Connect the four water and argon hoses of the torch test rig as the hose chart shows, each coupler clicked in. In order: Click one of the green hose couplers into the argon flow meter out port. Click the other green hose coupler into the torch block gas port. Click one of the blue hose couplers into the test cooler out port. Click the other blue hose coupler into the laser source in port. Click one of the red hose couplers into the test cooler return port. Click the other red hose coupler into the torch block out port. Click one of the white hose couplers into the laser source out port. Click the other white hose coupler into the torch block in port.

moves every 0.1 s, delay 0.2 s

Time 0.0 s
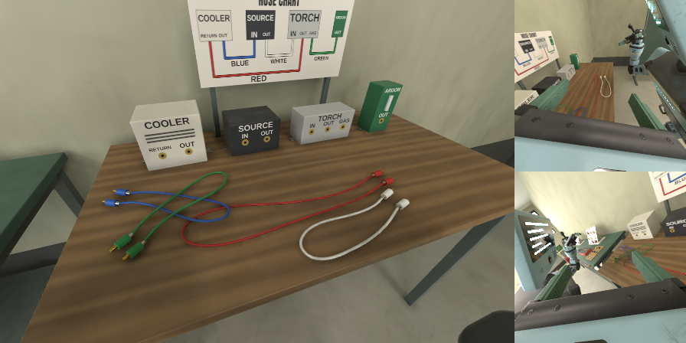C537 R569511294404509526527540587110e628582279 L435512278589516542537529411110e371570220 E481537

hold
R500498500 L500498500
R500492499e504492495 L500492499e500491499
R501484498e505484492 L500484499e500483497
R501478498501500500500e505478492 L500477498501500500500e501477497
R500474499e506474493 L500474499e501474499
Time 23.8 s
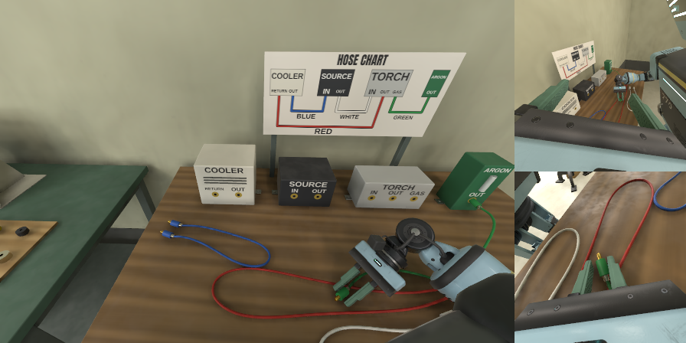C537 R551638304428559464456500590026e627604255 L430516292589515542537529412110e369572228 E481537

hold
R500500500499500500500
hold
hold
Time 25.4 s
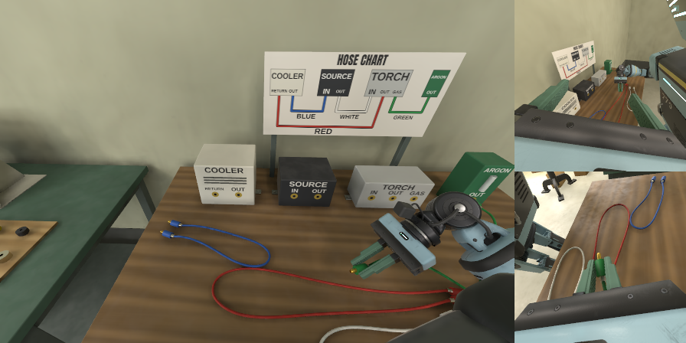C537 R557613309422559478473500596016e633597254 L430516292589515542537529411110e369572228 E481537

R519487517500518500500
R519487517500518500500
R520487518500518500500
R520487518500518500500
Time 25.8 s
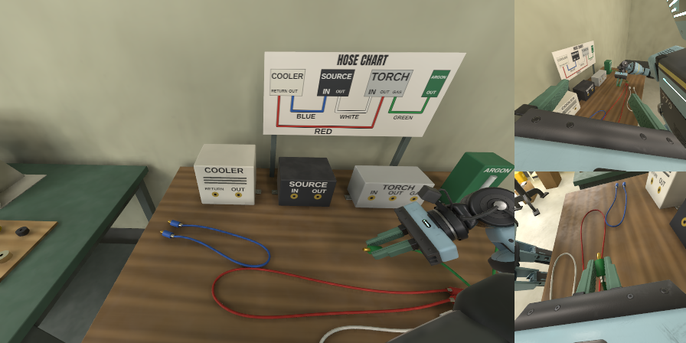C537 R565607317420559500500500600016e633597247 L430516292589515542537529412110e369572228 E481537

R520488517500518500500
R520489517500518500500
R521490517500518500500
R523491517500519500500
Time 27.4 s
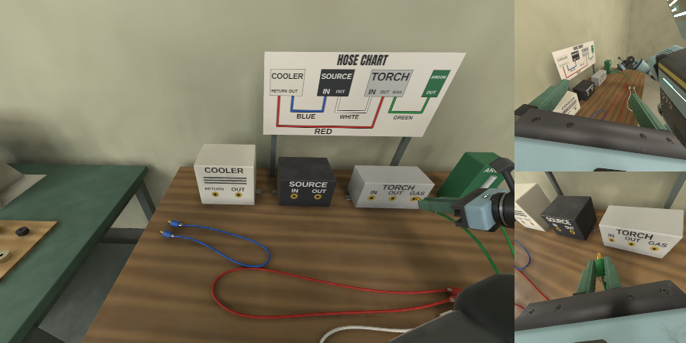C537 R608599344464561571589500545016e631600236 L430516292589515542537529412110e369572228 E481537

R532517511500519500500
R532519512499519500500
R531525516497517499500
R527532521496515499500
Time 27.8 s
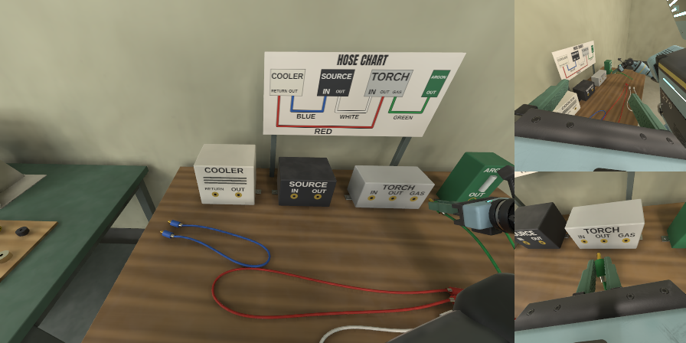C537 R622606348485561577598501519016e629603235 L430516292589515542537529412110e369572228 E481537

R517535524495510500500
R507534523495504500500
R502527518495501500500
R500518512497500500500
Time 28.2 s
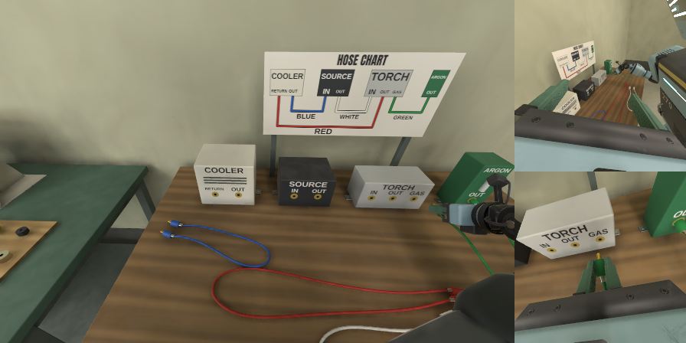C537 R633619357501566575600500498016e628605242 L430516292589516542537529412110e369572228 E481537

R500508506498500500500
R500503501
hold
hold
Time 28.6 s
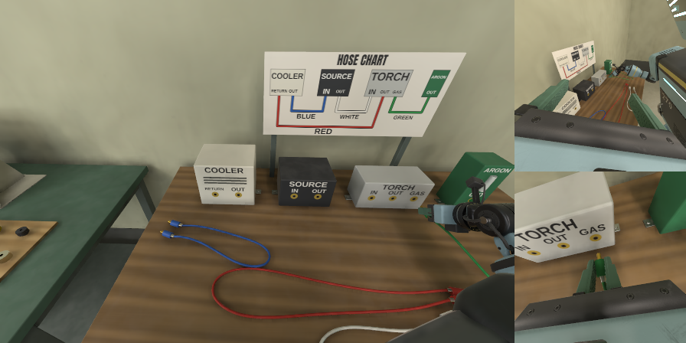C537 R633628362502570572600500497016e628605248 L430516292589516542537529412110e369572228 E481537

R499502491
R499504481
R499506472499500500500
R499506468
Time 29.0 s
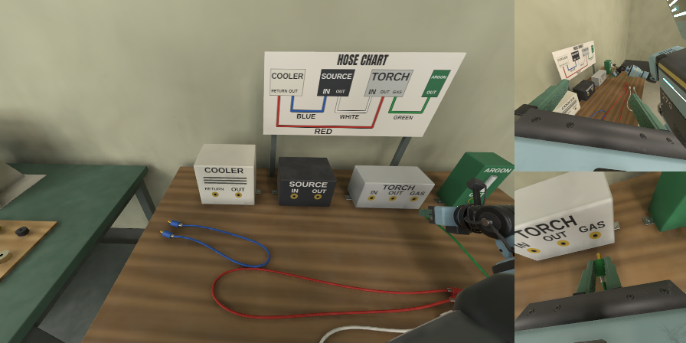C537 R633629360502570572600500497016e628605246 L430516292589515542537529411110e369572228 E481537

R499508471499500500500
R499509476
R500510484
R500511491
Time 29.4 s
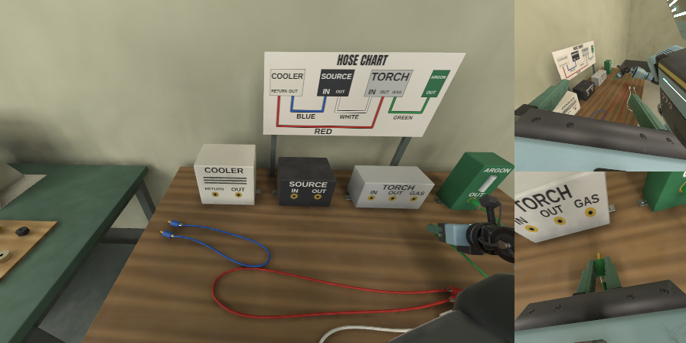C537 R633632347502570571600500497016e626607234 L430516292589515542537529412110e369572228 E481537

R500511496
R500511499499500500500
R500507500
R500503500500500500516
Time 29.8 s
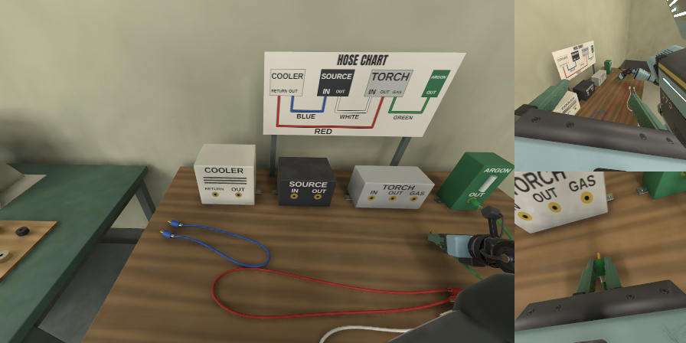C537 R633636343502571571600500497016e624608229 L430516292589515542537529411110e369572228 E481537

hold
R500500500
hold
R500499500
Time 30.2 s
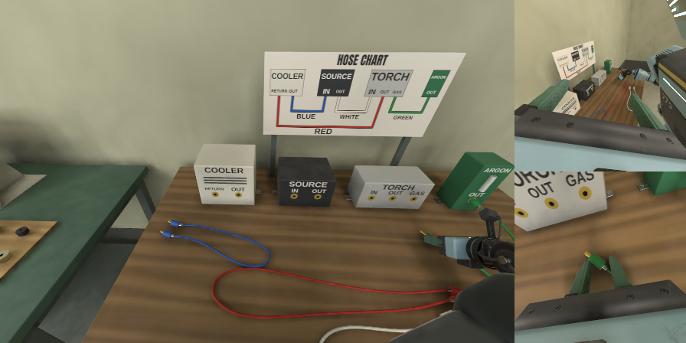C537 R633637343502571570600500497033e623609229 L430516292589515542537529412110e369572228 E481537

R500493500
R500487499
R500481493502500500500
R499478485503500500500
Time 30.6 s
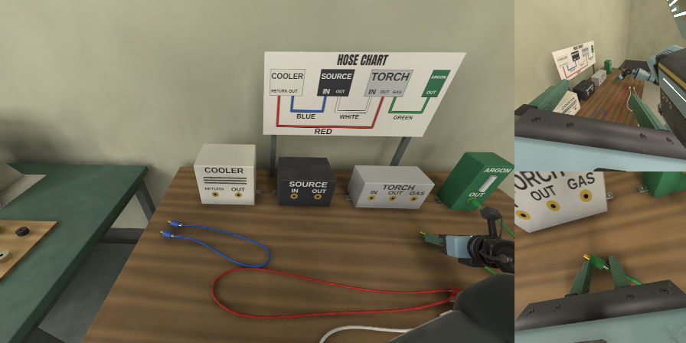C537 R633635343502571571600500497032e623608229 L430516292589515542537529412110e369572228 E481537

R499480478504500500500
R500485476505500500500
R500490480505500500500
R500493487
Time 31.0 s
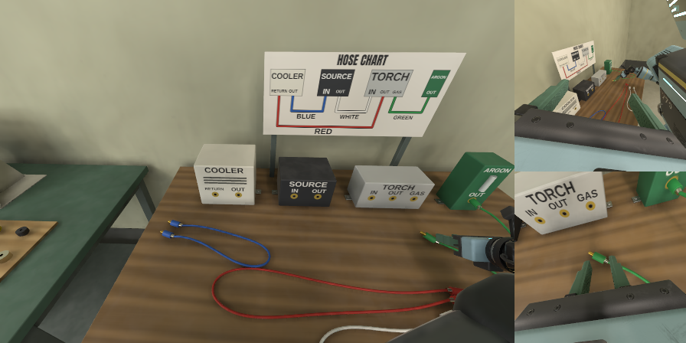C537 R633627336502567574600500497032e623607223 L430516292589515542537529412110e369572228 E481537

R499497494501500500500
hold
hold
hold
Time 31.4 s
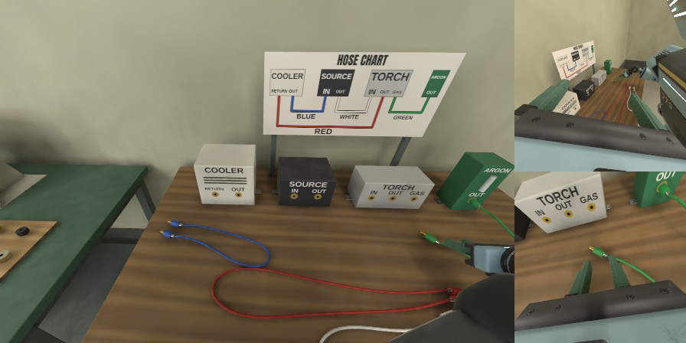C537 R632624331502564576600500497032e620607216 L430516292589515542537529411110e369572228 E481537

R501493500501498500500
R502486501501496500500
R503486502501492500500
R505491503501488500500
R507495503502485500500
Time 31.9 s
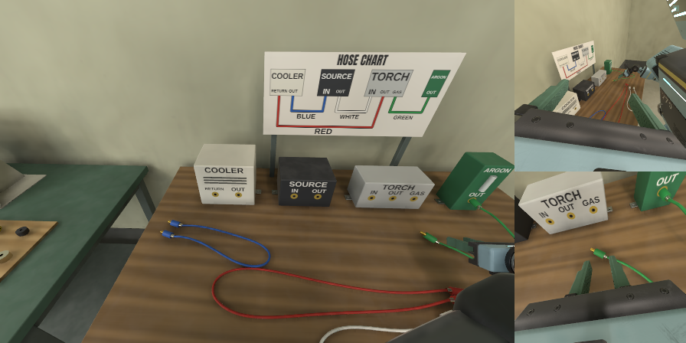C537 R633621332500564577600500499032e622606216 L430516292589515542537529412110e369572228 E481537

R508497503503483500500
R508498503503483500500
R507499503503483500500
R507499503503483501500
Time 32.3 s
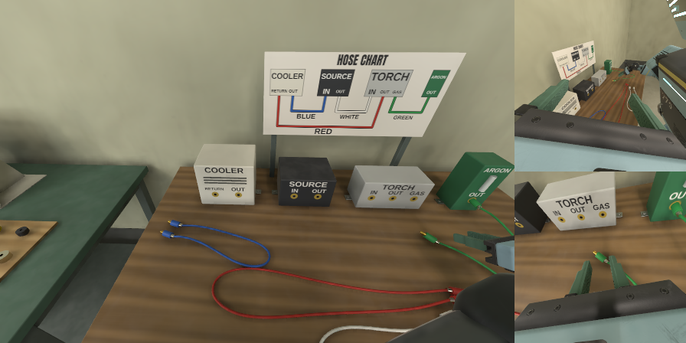C537 R636619333483562577598500521032e627600217 L430516292589515542537529412110e369572228 E481537

R508500503503483501500
R508500502502483501500
R508500502502482501500
R508500502502482501500
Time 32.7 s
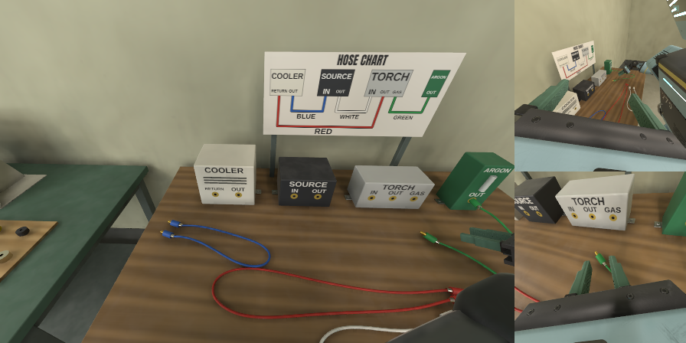C537 R639618334463558573589500545032e631598224 L430516292589515542537529412110e369572228 E481537

R507501502502483501500
R505505503502485501500
R502511505502487501500
R499514505501493500500
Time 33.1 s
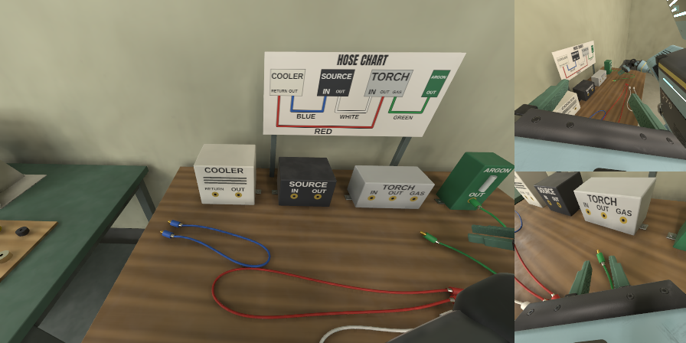C537 R642619335444555562574501567032e635595234 L430516292589515542537529412110e369572228 E481537

R496513505
R497508503
hold
R500501500500500500500
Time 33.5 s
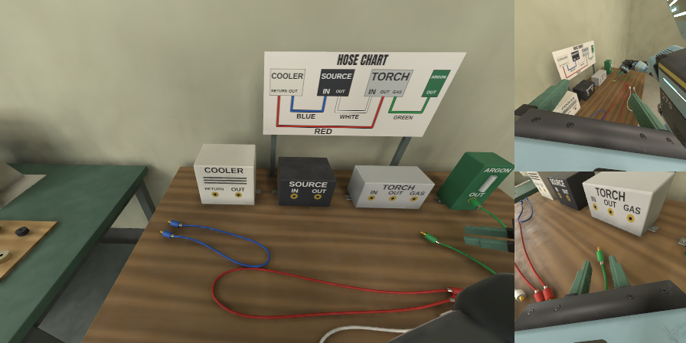C537 R642624337436553556566500575032e635594241 L430516292589516542537529411110e369572228 E481537

hold
R499501500
R495505504500499500500
R489510509500498501500
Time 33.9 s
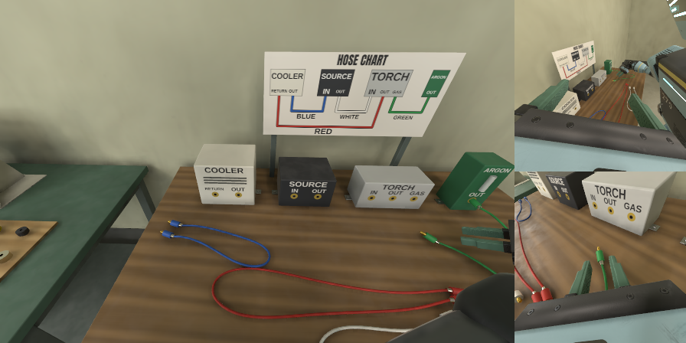C537 R642625337436553556566500575032e635595242 L430516292589515542537529412110e369572228 E481537

R483515513501498501500
R481518514501498501500
R484517512501498501500
R489515509
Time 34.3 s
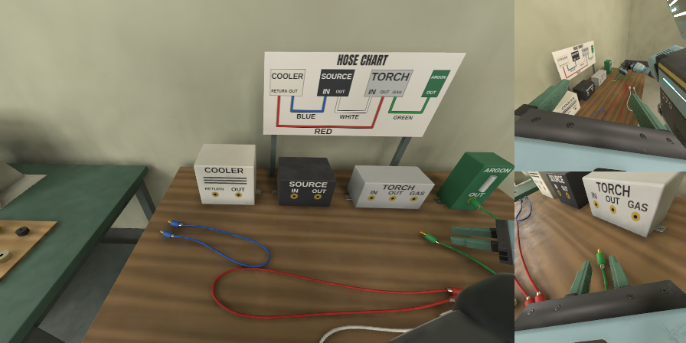C537 R637629340435553554564500577032e634596244 L430516292589515542537529412110e369572228 E481537

R493515506500499500500
R495513504
R497507502
hold
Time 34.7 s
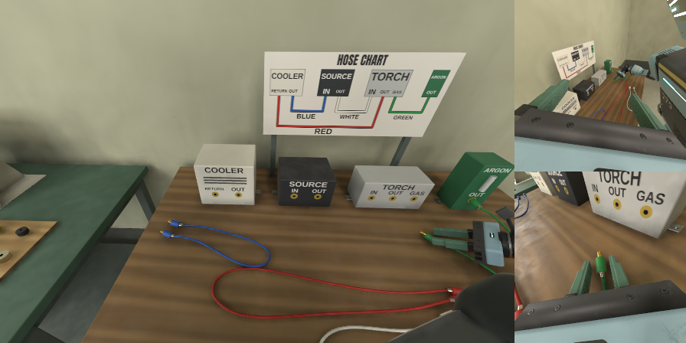C537 R632636344433551553562500578032e632599248 L430516292589516542537529412110e369572228 E481537

R500500500
R500500500500500500468
R500500500
hold
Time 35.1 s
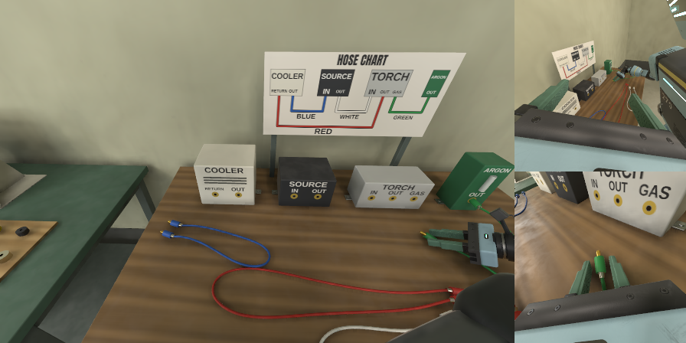C537 R631638345433552553562500579032e631600249 L430516292589515542537529412110e369572228 E481537

hold
hold
hold
R500491500
R500480500500501500500
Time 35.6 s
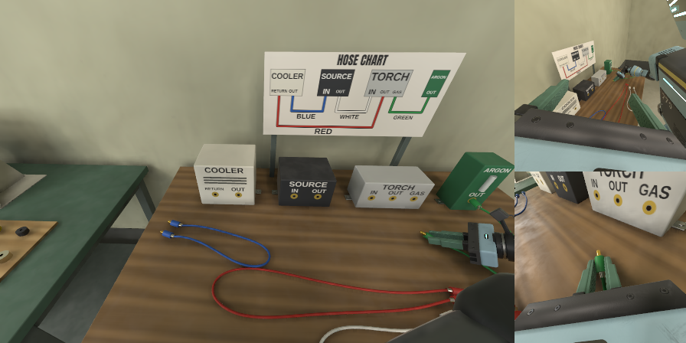C537 R631638345433552553562500579016e631600249 L430516292589515542537529412110e369572228 E481537

R500467502500503499500
R501457504499506499500
R501453507498510499500e508489490
R501454511497514498500e507489491
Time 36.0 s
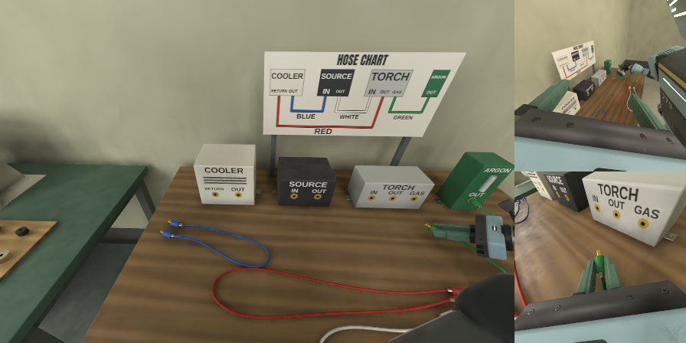C537 R631627346435552555565500576016e633597247 L430516292589515542537529411110e369572228 E481537

R501457513497517498500
R501462514497518498500
R502470512497519498500
R502477511497519498500
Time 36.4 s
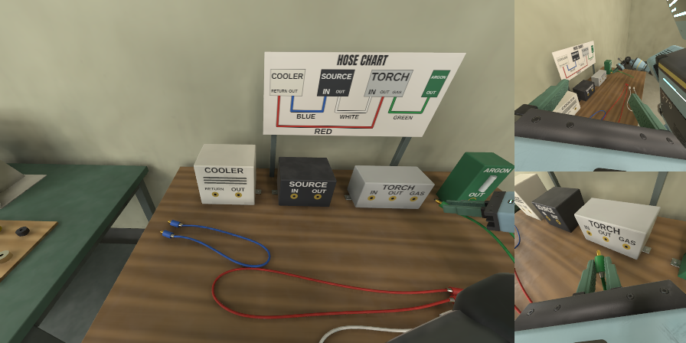C537 R632608351450557566580500560016e637592243 L430516292589515542537529412110e369572228 E481537

R502487508496518499500
R502497506496518499500
R501512503496519499500
R501526499496519500500
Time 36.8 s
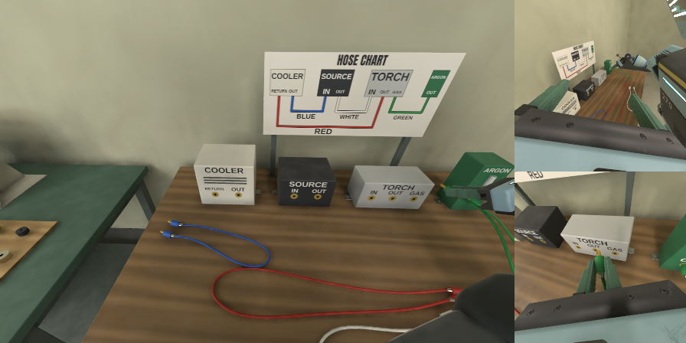C537 R633600355472562573593500536016e640586241 L430516293589515542537529411110e369572228 E481537

R501540496496518500500
R501549497496517500500
R501547506497514500500
R501539516498510500500
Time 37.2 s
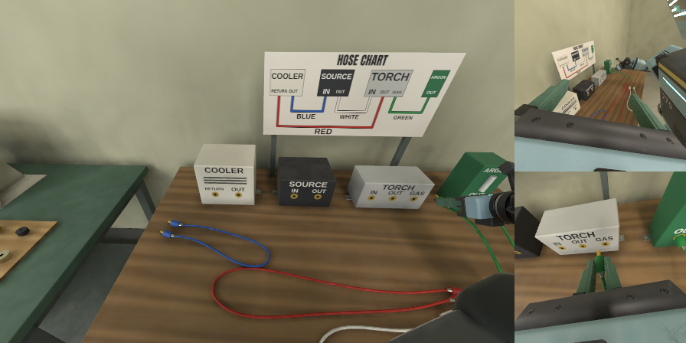C537 R633613355493566575600500509016e639587238 L430516292589515542537529411110e369572228 E481537

R501526519499505500500
R501514516
R501505509
R500501503
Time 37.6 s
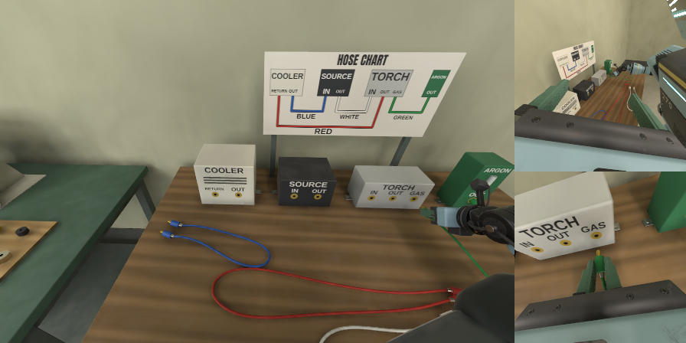C537 R633627361502568573600500497016e637592243 L430516292589516542537529411110e369572228 E481537

hold
hold
R500500508499500500500
R501500515
R501500516
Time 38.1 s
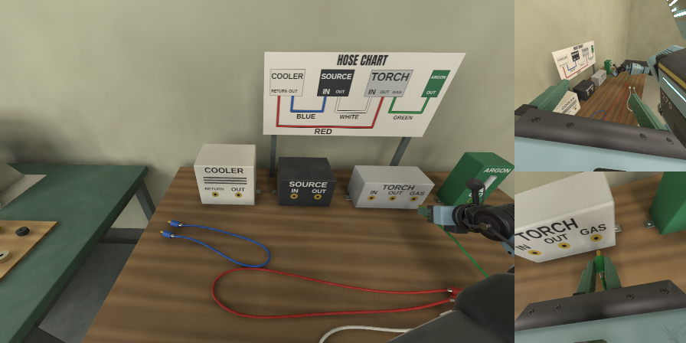C537 R633628362502568573600500497016e637592245 L430516292589515542537529412110e369572228 E481537

R500501513
R500500511
R500499510
R500499511
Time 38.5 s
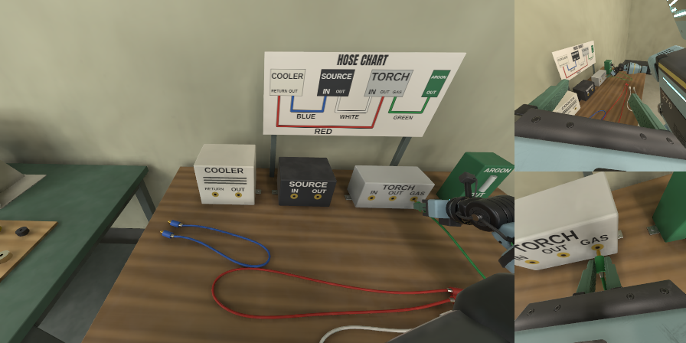C537 R634629368502569573600500497016e637590252 L430516292589516542537529411110e369572228 E481537

R500500512
R500500513
R501500514
R501500513
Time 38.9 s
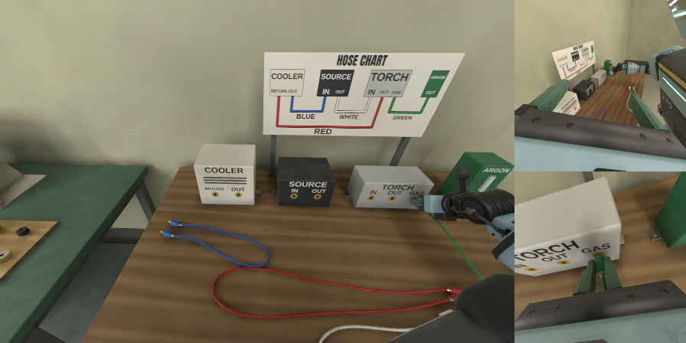C537 R634628372502569572600500497016e637589257 L430516293589515542537529412110e369572229 E481537

hold
R500500505
R500500501
R500500499
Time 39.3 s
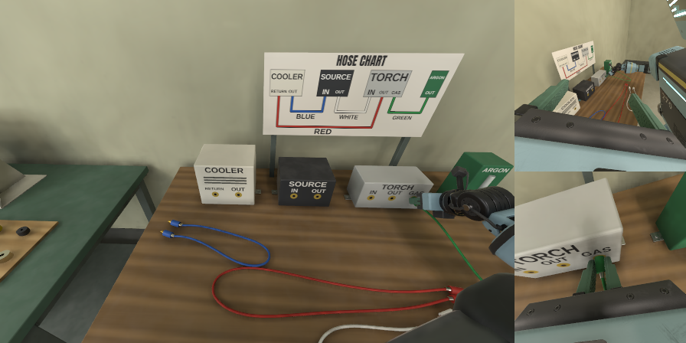C537 R634628374502570572600500497016e637588259 L430516293589515542537529412110e369572229 E481537

R500499498
R499499498
R499499498
hold
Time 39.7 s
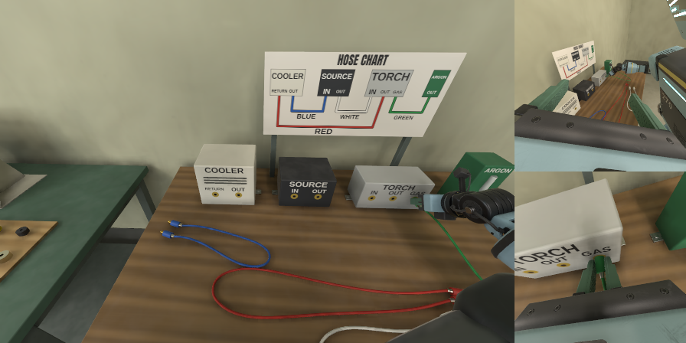C537 R634628373502569573600500497016e637589256 L430516292589515542537529411110e369572228 E481537

hold
R499500499500500500516
R499500501
hold
hold
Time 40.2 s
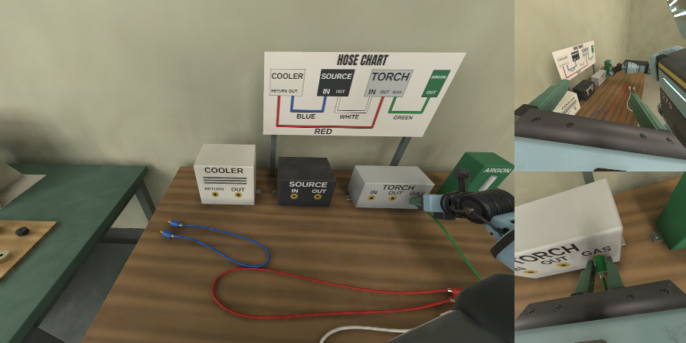C537 R634629373502569573600500497028e637589256 L430516292589515542537529412110e369572228 E481537

hold
hold
hold
R500494493 L501505504499497500500
R499488486 L502510509499494501495
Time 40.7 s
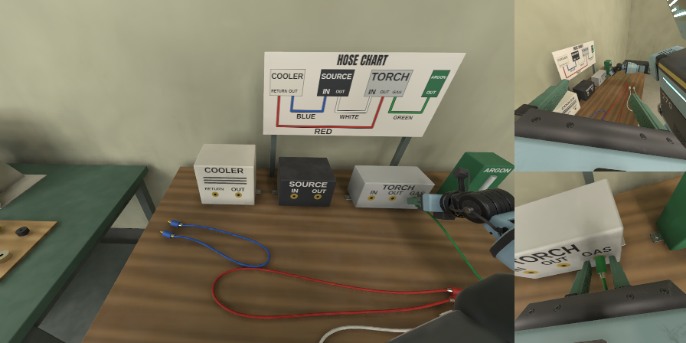C537 R634628373502569573600500497032e637589257 L430516292589515542537529412110e369572228 E481537

R496480477 L503516513498490502500
R491474471500499500500 L503520518497486502495
R480472471500497500500 L503523520497483502500
R468473475500495500500 L504525521496483501496
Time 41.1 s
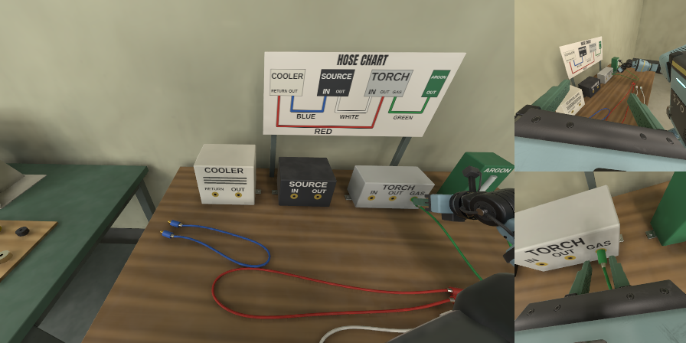C537 R632622366502568573600500497032e638589251 L431521297584518552546527416100e368573226 E481537

R460475480500493500500 L504525522496483501500
R455478483500492500500 L503525523496482501495
R453479485501492500500e502497499 L503525522496482501500
R453480485501492500500e503495502 L503525521496483501496
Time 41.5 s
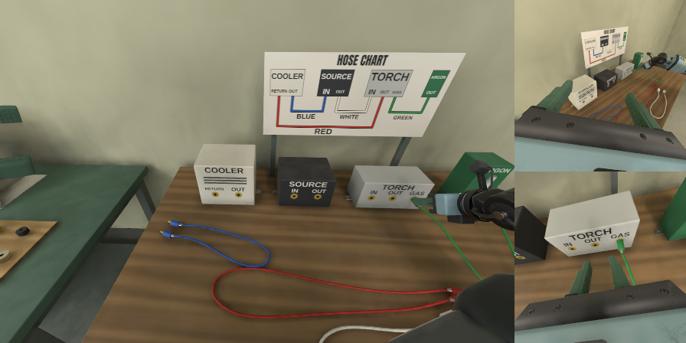C537 R618610356496568573600500505032e638590243 L433532307567524570566524429091e367572221 E481537

R452480486500492500500 L503525521496483501500
R451480489500492501500 L503525521495482500496
R451482493501491501500 L503525521495482500500
R450483496501491500500 L503524521496482500495
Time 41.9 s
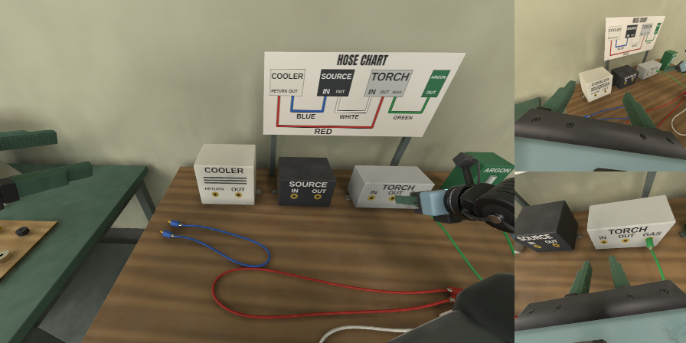C537 R597601350488567573599499517032e639588245 L434543317546530584583520447083e368573223 E481537

R449484499501491500500e506472534 L503524520496482499500
R450485503501491501500 L503524519496482499496
R454488506500492501500 L502522517497484499500
R459490508500493500500 L502518515497486499500
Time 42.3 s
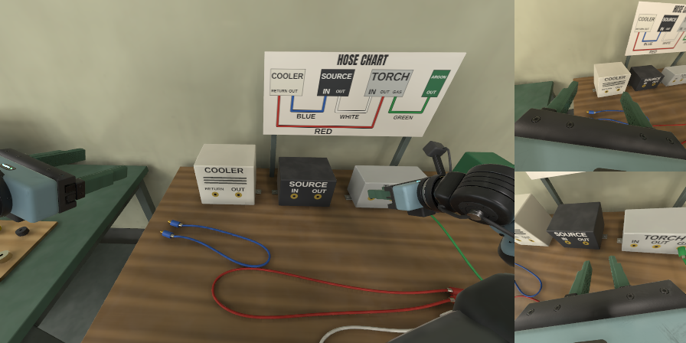C537 R576594348478566572596499529032e641580256 L435554326522535591594516470074e373578233 E481537

R464492508501494500500 L502518512497487499495
R470493507501495501500 L502515509498489499500
R474494506500495501500 L501514507498491499500
R474495506500495501500 L501513506498491499500
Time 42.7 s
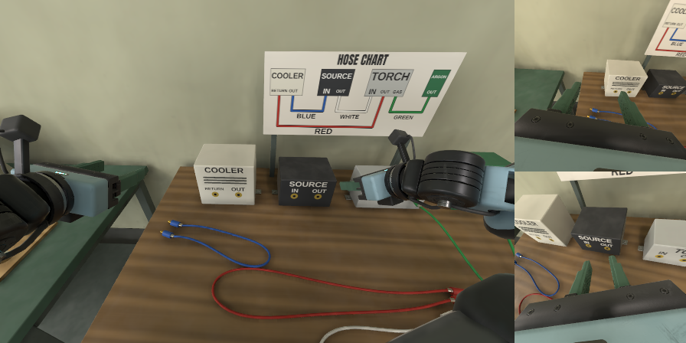C537 R559589352471565570592499538032e641555272 L436562332504539592598514490069e381583243 E481537

R471495508500495501500 L502515507498489499496e513505512
R465493510500494500500 L504521508497486498500e515501516
R464493509501494500500 L506525508496484497496e509487519
R470495506501495501500 L506528507496483497500e502470521
